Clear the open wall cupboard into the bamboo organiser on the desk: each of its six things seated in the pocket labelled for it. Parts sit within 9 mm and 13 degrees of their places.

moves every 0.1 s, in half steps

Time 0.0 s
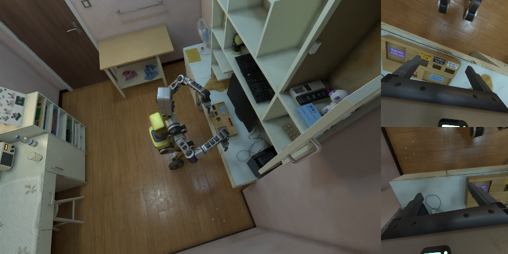C564 R540856383500600500460500592110e479818347 L509856476500600500460500592110e458813526

hold
R500498500 L500498500
R500490500e500490500 L500490500e500490500
R500480500e500480500 L500480500e500480500
R500472500e500472500 L500472500e500472500
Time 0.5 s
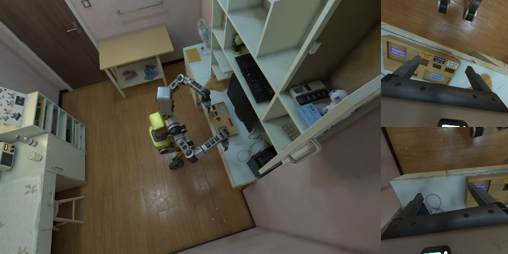C564 R540854383500600500460500592110e479816347 L509854476500600500460500592110e458810526

R500466500e500466500 L500466500e500466500
R500458500e500460500 L500458500e500460500
R500450500e499454502 L500450500e499456497
R500450500e498454504 L500450500e499456497
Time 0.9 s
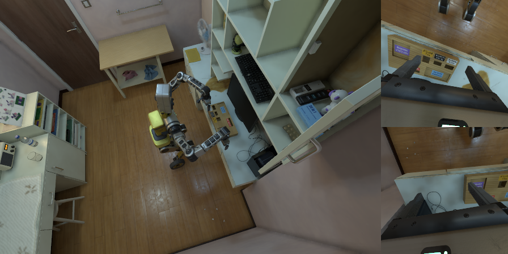C564 R540844383500600500460500592110e479807348 L509844476500600500460500592110e458802526

R500456500e499458502 L500456500e500460500
R500462500e500462500 L500462500e500460500
R500464500e501464498 L500466500e500462500
R500462500e500462500 L500462500e500462500
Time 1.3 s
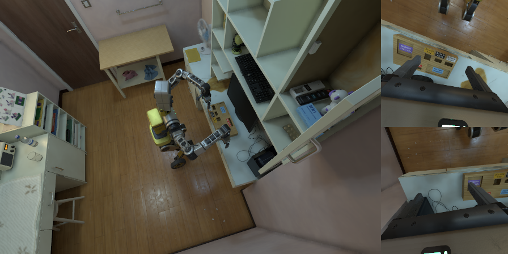C564 R540836383500600500460500592110e479798348 L509836476500600500460500592110e458793525

R500462500e500462500 L500462500e500462500
R500464500e500462500 L500464500e500462500
R500466500e501462498 L500464500e500462500
R500460500e500460500 L500460500e500460500
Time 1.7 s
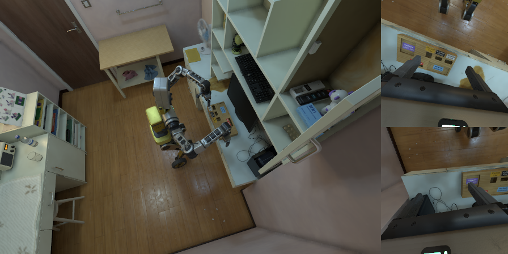C564 R540828383500600500460500592110e479789348 L509828476500600500460500592110e458784525

R500460500e500460500 L500460500e500462500
R500462500e500462500 L500462500e500462500
R500462500e500462500 L500462500e500462500
R500462500e500462500 L500462500e500462500
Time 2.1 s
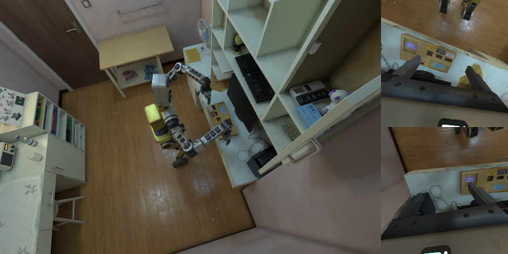C564 R540818383500600500460500592110e479780348 L509818476500600500460500592110e458775525

R500464500e500462500 L500462500e500462500
R500462500e500462500 L500462500e500462500
R500460500e500462500 L500462500e500462500
R500464500e501462498 L500464500e502462501
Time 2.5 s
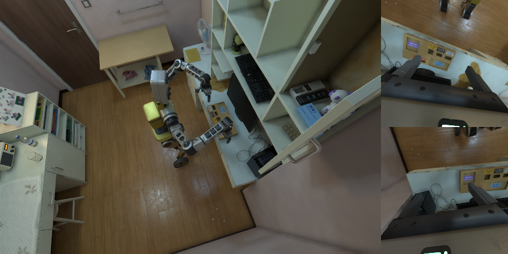C564 R540809383500600500460500592110e479772348 L509809476500600500460500592110e458767525

R500460500e500460500 L500460500e500460500
R500460500e500460500 L500460500e500460500
R500460500e500460500 L500460500e500460500
R500462500e500460500 L500462500e500460500
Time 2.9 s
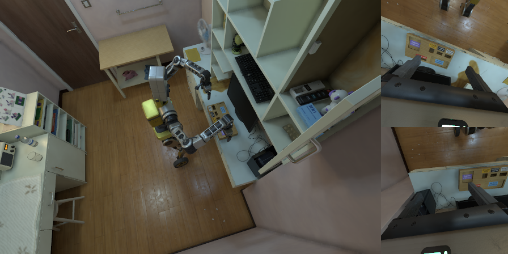C564 R540800383500600500460500592110e479763348 L509800476500600500460500592110e458758526

R500462500e500462500 L500462500e500460500
R500464500e501464498 L500464500e502462501
R500472500e502466496 L500470500e503464503
R500480500e499474497 L500480500e501474503
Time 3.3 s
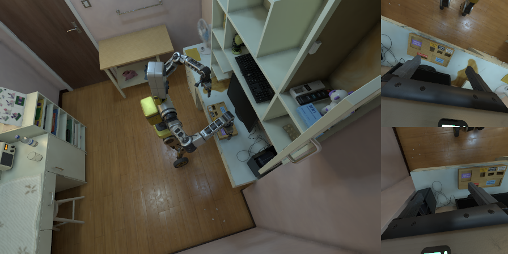C564 R540793383500600500460500592110e479754347 L509793476500600500460500592110e458749526

R500490500e500488500 Le499486502
L500498500
hold
hold
hold
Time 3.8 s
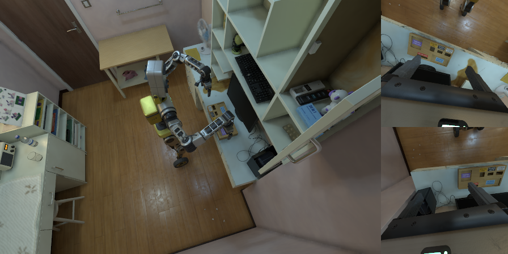C564 R540792383500600500460500592110e479753347 L509791476500600500460500592110e458748526

R506492496486496492500 L500498500500454500500
R512486492475490482500 L500498500500408500500
R514482489471488481500 L499500502500392500500
R512480483470490480500 L500500500500390500500e485476489
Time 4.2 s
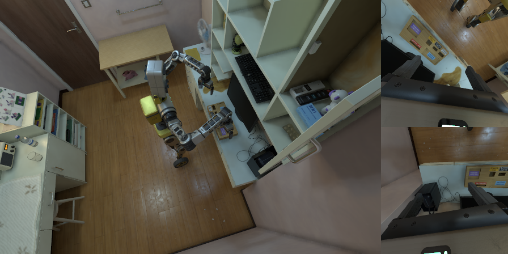C564 R542789381510598485455518588110e478750349 L509791476500600500417500557110e457745525

R513478482470490480500 L501498498500392500500
R512476479470490480500 L500498500500392500500
R511474474469488482500 L500500500500390500500e483476484
R510470472471488482500 L500500500500390500500
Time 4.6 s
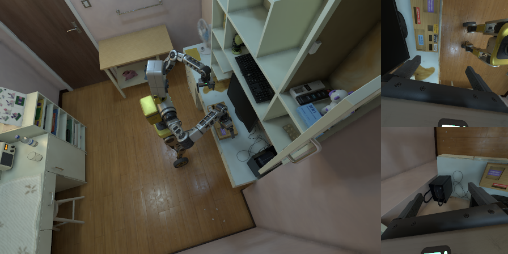C564 R544784377527589464453545576110e475746350 L509791476500600500403500476110e453740522

R508466468471490482500 L500500500500392500500
R508462468469490482500 L498498499500400500500e483478479
R507458466468488483500 L497492497499438497500
R504456462468488483500 L498486490498478495500
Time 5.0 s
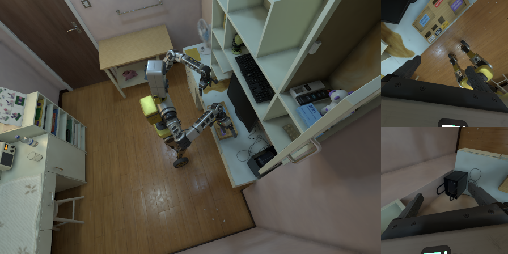C564 R546776369542574448455567559110e470744349 L509791476501600500440500420110e450735518

R500454461468490483500 L497484488496494494500
R500450461470490484500 L495482487497498492500
R497446459469488486500 L495480487497498492500
R493444457467488485496 L496478485497498492500
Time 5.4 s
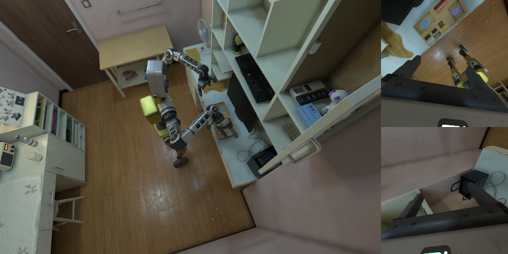C564 R546765360555554436460584536110e463744346 L508787473506600497443501418110e447733518

R490444458467490485500 L496478485496496494500
R490442458466490487494 L496478485496496494500
R488440458466488487500 L495480487496498494500
R484438458468488488497 L493480486496498494500
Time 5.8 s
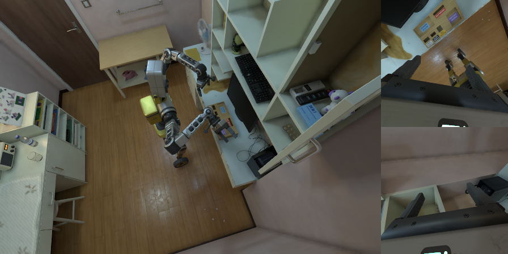C564 R544753352564533431466593513104e454748342 L507782470511599495445502417110e444731517

R481440459467488490500 L493478486494496493500
R481440459466488489497 L493478486494496495500
R482442461466488487500 L493480486495498496500
R483444464468488488497 L494480484495498496497
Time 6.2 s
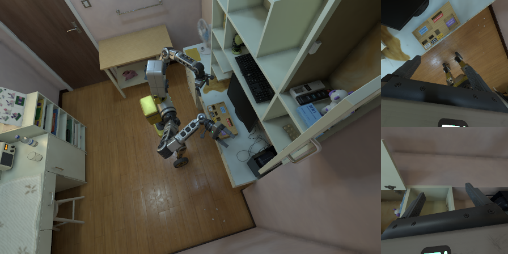C564 R540738342574506433476596482098e442753338 L505777466516598491447501415110e442729518

R485446465468488488500 L494480484494498495500
R486448467466488487497 L493478486494498495500
R491450472467488485500e472544485 L492478488493496497500
R494452475470488484497e484550482 L495478487493496497496
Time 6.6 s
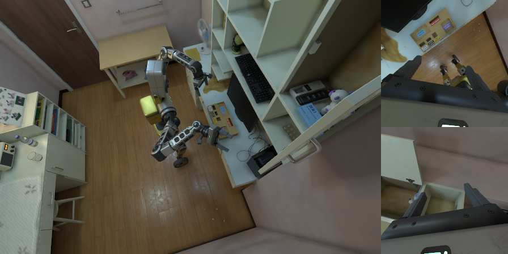C564 R537726335580482442489590457092e433761335 L504772463519597487449498414107e439727518

R498456479471488482500e493544486 L495478487493498497500
R503456484469490482497 L493478486493498497500
R505456489470492480500 L491478485493498497500
R506458492472492479500 L493480486495498498497
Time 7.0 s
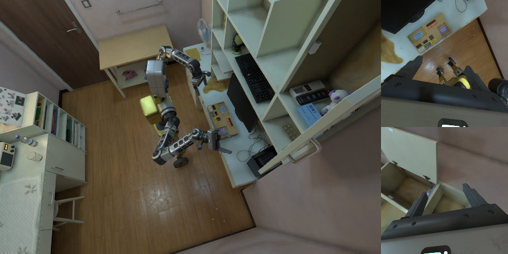C564 R537716331579459455505577437086e432770332 L502767460522596482450495413103e437726518

R509462500473492477500 L492480488494498499500
R508464510471492476495 L492478488491498500500
R506464520470492478500 L492478488491498500500e490494498
R506466527470494480497 L492478488492498499496
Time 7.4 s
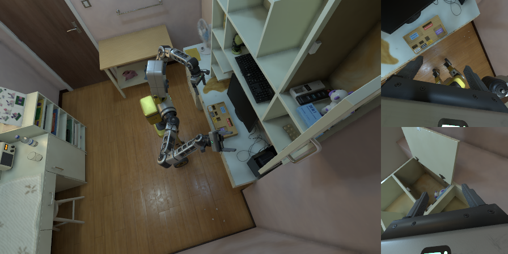C564 R539708333573438472521560422081e439779329 L500763457523594476452490413100e436725518

R505466533468496479500 L491478485492498499500
R505466542468496479497 L492478488491498500500
R503466552470496480500 L494478489491498500500
R500466559470496480497 L492476488491498500496
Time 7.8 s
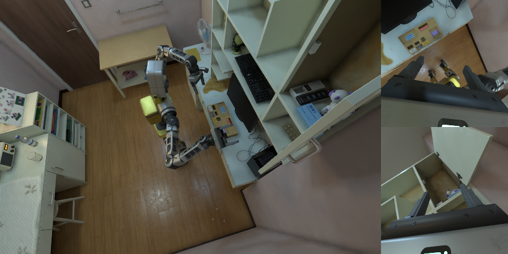C564 R540701342563423491531535412075e450786328 L499758454524593471453485413096e434725518

R495464564467498481500 L490476489493498501500
R494462567466498483500 L490478489493500501500
R491460575466500483500 L492478490493500501500
R486458579466502483500 L492478490492498503496
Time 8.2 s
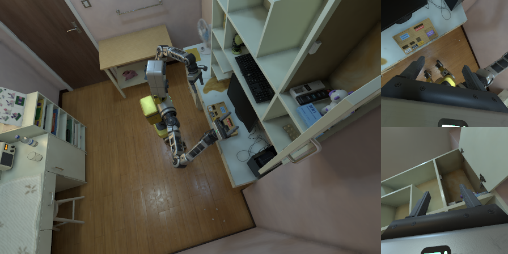C564 R539692357551415513536507407072e462789330 L497753452523591466454479414092e434724518

R479456581465502484500 L491478487492500503500
R472456582466504487497 L491476487493500501500
R466454581466506487500 L492478490493500501500
R463456578467506490500 L491480491492500503500
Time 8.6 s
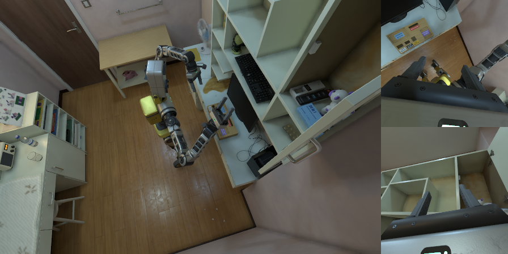C564 R533682375543416534532479408069e474787334 L494748449522589461455474415088e434724517

R474472548478504495500 L494486495
R490490517
hold
hold
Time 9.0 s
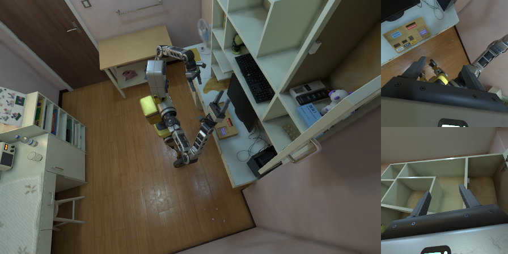C564 R530679381542419541530469410069e479785336 L494746448521589459455471415088e434724517

hold
hold
hold
R478480534486506498500 L495490496497502501500
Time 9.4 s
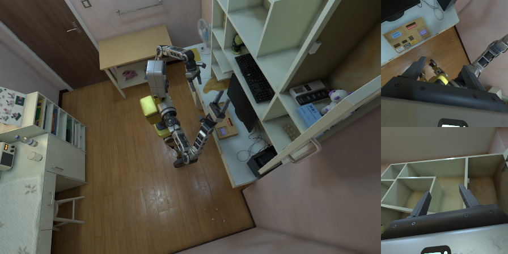C564 R530678382542420543529468410069e479785336 L494746448521589458455471416088e434724517

R457460571471510496500 L491480491494502504500
R453454586467512496500 L490478493493502506500
R454456587466516498500 L491478491493502506500
R454460587467518500500 L490478489493502506500
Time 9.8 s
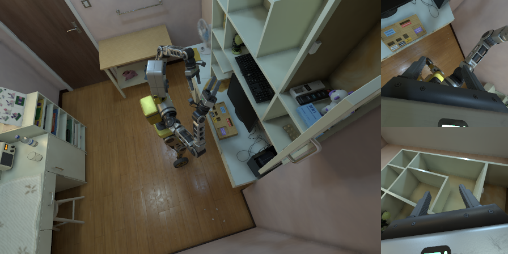C564 R521669399544430556520448417069e492776346 L492741446517587454455466418088e435724516

R454464589469516501500e532422556 L489476491494502504500
R451468590471518502500e514416552 L488476492496504505500
R449472589471520502500 L486478492495504506500
R445478587471520502500 L488480492495502506500
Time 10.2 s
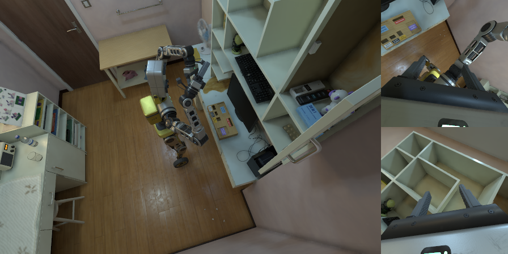C564 R508661421555446564509428432069e496758358 L489735444512586450454460421088e436725514

R444484586473522501500 L489480495495502506500
R438490584474524499500 L487480494495504506500
R436494579474524499500 L488480492497504507500
R437498572476526500500 L490482493497502507500
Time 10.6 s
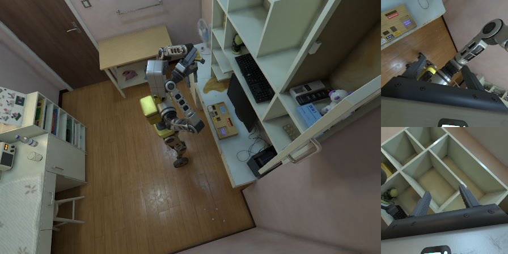C564 R494659439567459562498415447069e491740371 L486731443506584447455455423088e437725511

R442504562481526498500 L492484494496502505500
R464504536488516497500
L498498499
R503500497
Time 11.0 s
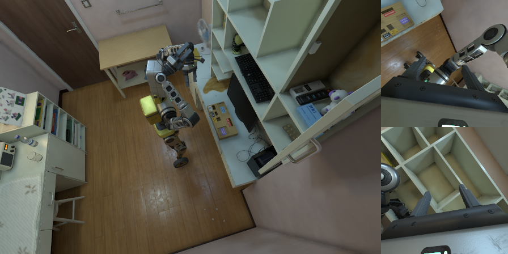C564 R488660446572463558492412454069e484731378 L485729443505584445455453424088e438725510

hold
hold
B500500497
B500500491
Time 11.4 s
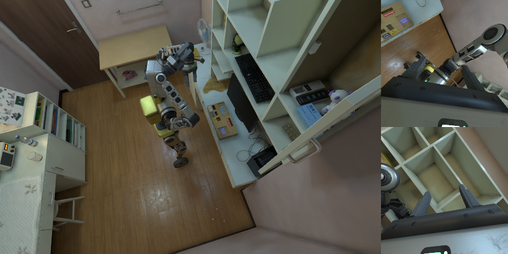C564 R488659446573463558491412454069e484731378 L485729442504584445454453424088e438725510

B500500484
L501500498 B500500478
B500500471
B500500465
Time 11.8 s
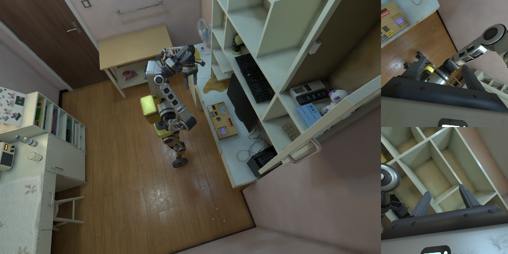C564 R488659441576463553489412455069e479731373 L485729437501584445450453427088e442725508

R501500498 B500500460
B500500455
B500500449
R498500499 B500500444
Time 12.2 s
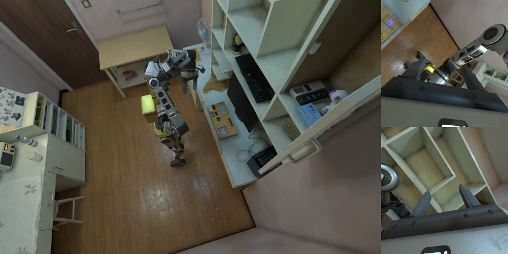C564 R486659430583463542482412457069e468731364 L482729427493584446440453435088e450725503

L499500497 B500500439
B500500435
B500500431
B500500428
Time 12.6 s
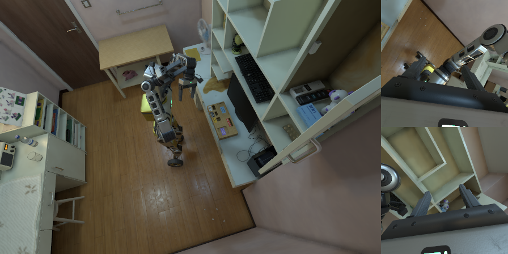C564 R480659414590463522473412462069e450731355 L475729411481584449427453450088e460725494

B500500425
B500500422
B500500420
B500500419
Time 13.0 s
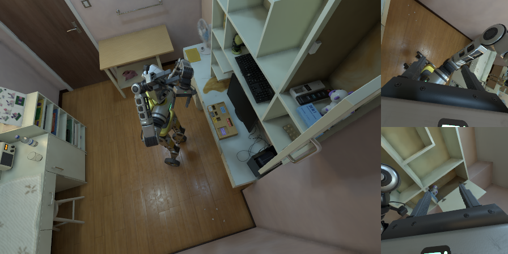C564 R471660400593463503466412468069e427731348 L466729399471584454418453467088e470725481

B500500418
R500500500 B500500418
B500500418
B500500418
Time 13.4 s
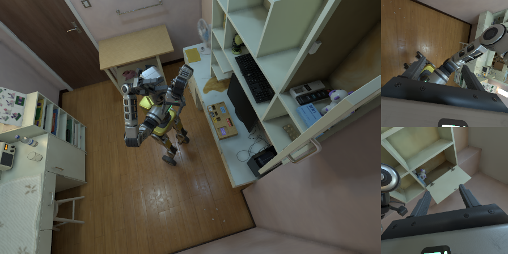C564 R454660385590463476458412480069e401731348 L450729385459584464412453492088e476725465

B500500419
B500500421
B500500423
B500500425
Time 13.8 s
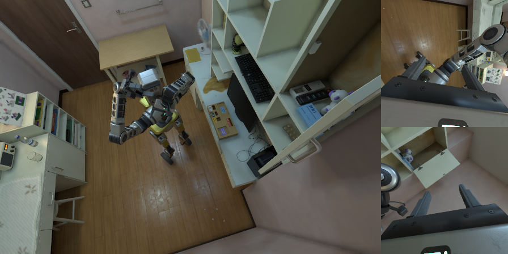C564 R438660377581463455454412490069e376731354 L433729378451584475413453514088e478725449

B500500428
B500500431
B500500435
B500500440
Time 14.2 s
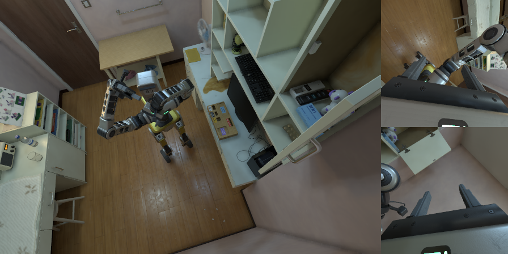C564 R424660373571463440453412499069e357731364 L420729375448584485417453530088e477725435

B500500445
B500500449
B500500454
B500500460
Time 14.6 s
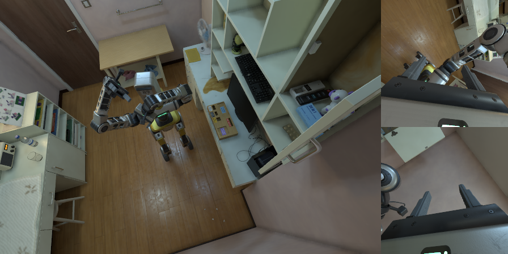C564 R410660372560463429454412507069e344731374 L407729375446584494423453544088e474725425

L502500501 B500500466
B500500473
B500500479
B500500485
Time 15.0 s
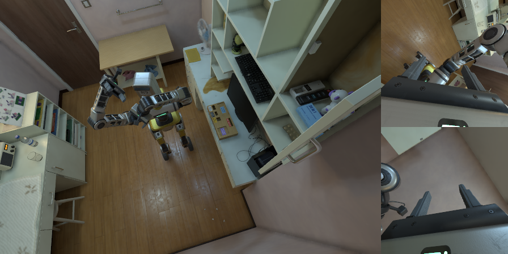C564 R404660373554463424455412511069e337731380 L401729376445584499427453550088e472725419

R503500499 B500500491
hold
L503500499
R500500500
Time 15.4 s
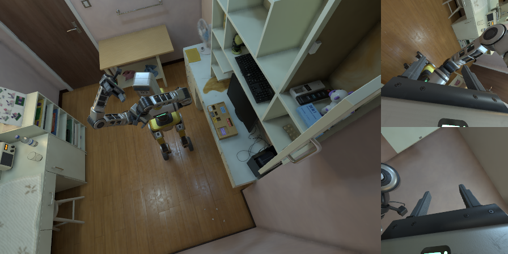C564 R404659373553463424455412512069e336731381 L401729376445584499428453550088e471725418

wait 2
R500500500 B501500500
B507500500
B517500500
B527500500
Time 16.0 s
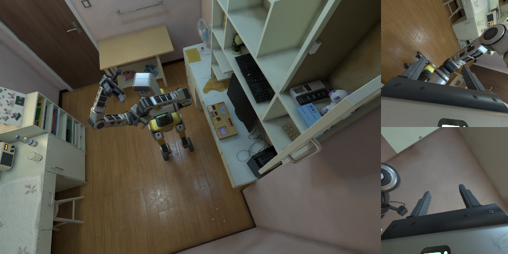C564 R405659371553463424455412512069e338731378 L401729373445584499427453551088e472725415

B537500499
B545500499
B552500499
B558500499
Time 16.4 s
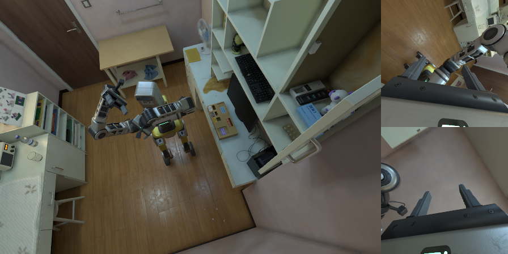C564 R411659352553463424455412512069e344731360 L408729355445584499428453551088e479725397

B562500499
B565500499
B566500499
B565500499
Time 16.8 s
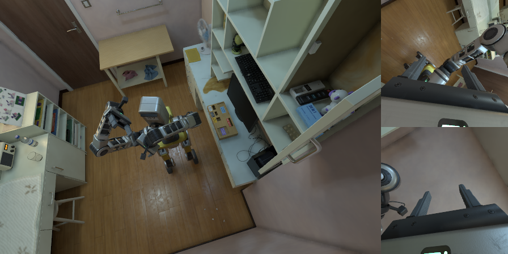C564 R421660324553463424455412512069e353731333 L417729327445584499428453551088e488725369

B562500500
B558500500
B552500499
B545500499
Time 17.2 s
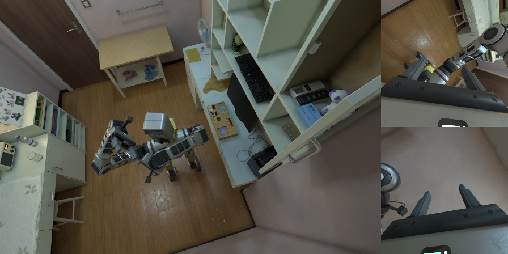C564 R429660302553463423455412512069e362731308 L425729305445584500428453551088e497725345

B537500499
B528500500
B518500500
B508500500
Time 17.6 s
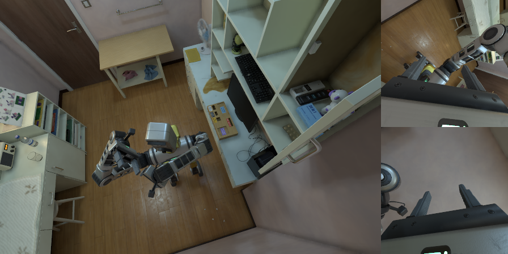C564 R434660286553463423455412512069e366731296 L430729289445584500428453551088e501725332

B502500502
B500500507
B502500513
B505500518
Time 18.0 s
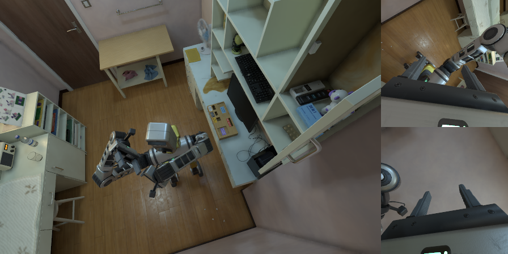C564 R435659287554463425455412511069e368731294 L432729290445584498427453550088e502725333

B506500524
B507500529
B508500535
R502500501 L502500501 B509500540
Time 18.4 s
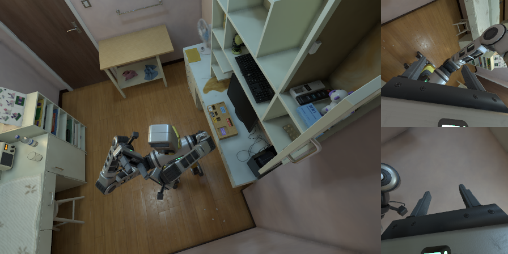C564 R442659283559463429454412508069e375731285 L438729286446584494423453544088e506725335

B510500545
B511501549
B512501554
B513501558
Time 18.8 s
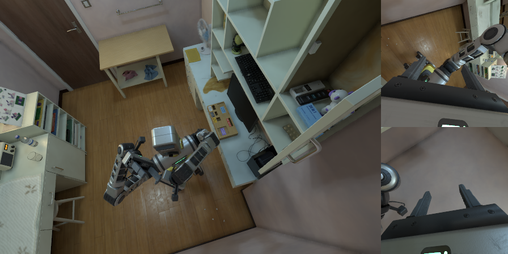C564 R457660280571463440453412500069e390731271 L453729282447584485417453531088e511725341

B514501562
B515501566
R502500501 B515501570
L502500501 B516501572
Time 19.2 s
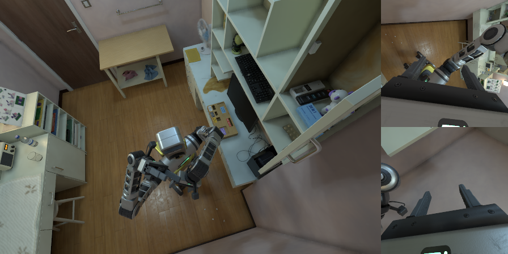C564 R477660278581463455454412490069e412731256 L472729280451584475413453513088e517725349

B516501575
B517501577
B517501579
B518501581
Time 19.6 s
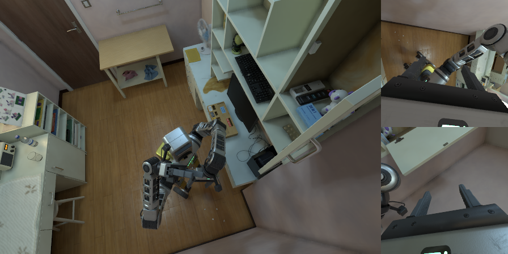C564 R499660282590463476458412480069e442731245 L494729283459584464412453492088e521725361

B518501582
B518502583
B519502583
B519501583
